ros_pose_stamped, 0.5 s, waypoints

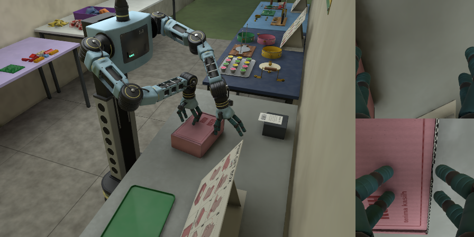R 415 16 92, 3 0 -100, -100 -2 -3, 47, tips 18 -32 131, 19 32 131, -19 33 131, -19 -35 131. L 629 32 91, 33 1 -95, 95 2 33, 112, tips 18 66 131, 19 -69 130, -19 -67 131, -19 67 131. Base. Camera 1049 -997 919, -47 68 -57, 83 56 -3
right_pose: {position: {x: 0.4147, y: 0.0164, z: 0.0920}, orientation: {x: -0.715, y: 0.699, z: -0.011, w: 0.011}}
right_gripper: {position: 0.0475}
right_thumb: {thumb_x: 0.0181, thumb_y: -0.0321, thumb_z: 0.1306}
right_index: {index_x: 0.0186, index_y: 0.0316, index_z: 0.1308}
right_middle: {middle_x: -0.0186, middle_y: 0.0325, middle_z: 0.1305}
right_ring: {ring_x: -0.0186, ring_y: -0.0345, ring_z: 0.1311}
left_pose: {position: {x: 0.6294, y: 0.0325, z: 0.0913}, orientation: {x: 0.691, y: 0.704, z: 0.118, w: 0.116}}
left_gripper: {position: 0.1117}
left_thumb: {thumb_x: 0.0184, thumb_y: 0.0663, thumb_z: 0.1310}
left_index: {index_x: 0.0186, index_y: -0.0692, index_z: 0.1296}
left_middle: {middle_x: -0.0186, middle_y: -0.0667, middle_z: 0.1307}
left_ring: {ring_x: -0.0186, ring_y: 0.0666, ring_z: 0.1309}
base: {forward: 0.0000, left: 0.0000, turn_left: 0.000}

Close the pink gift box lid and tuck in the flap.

right_pose: {position: {x: 0.4143, y: 0.0151, z: 0.0876}, orientation: {x: -0.715, y: 0.699, z: -0.003, w: 0.003}}
right_gripper: {position: 0.0471}
right_thumb: {thumb_x: 0.0189, thumb_y: -0.0303, thumb_z: 0.1309}
right_index: {index_x: 0.0186, index_y: 0.0300, index_z: 0.1308}
right_middle: {middle_x: -0.0186, middle_y: 0.0303, middle_z: 0.1305}
right_ring: {ring_x: -0.0186, ring_y: -0.0284, ring_z: 0.1310}
left_pose: {position: {x: 0.6296, y: 0.0330, z: 0.0929}, orientation: {x: 0.690, y: 0.704, z: 0.118, w: 0.116}}
left_thumb: {thumb_x: 0.0184, thumb_y: 0.0633, thumb_z: 0.1310}
left_index: {index_x: 0.0186, index_y: -0.0625, index_z: 0.1306}
left_middle: {middle_x: -0.0186, middle_y: -0.0633, middle_z: 0.1309}
left_ring: {ring_x: -0.0186, ring_y: 0.0635, ring_z: 0.1310}
base: {forward: 0.0000, left: -0.0001, turn_left: 0.000}
